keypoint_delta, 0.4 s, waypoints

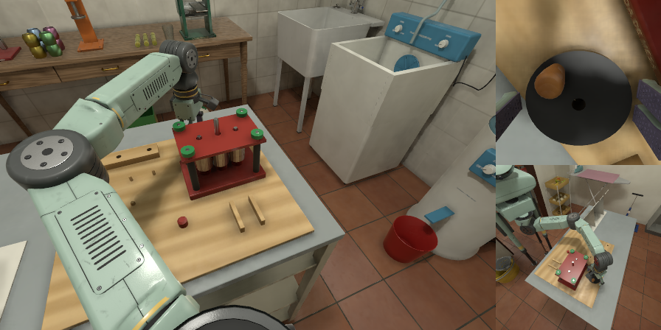R -164 456 581, 0 100 0, -16 0 -99, 109. Base. Head -10 45. Camera 492, 0 70 71, 100 0 0

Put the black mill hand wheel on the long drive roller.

R500502500496499478503499521 B500500500
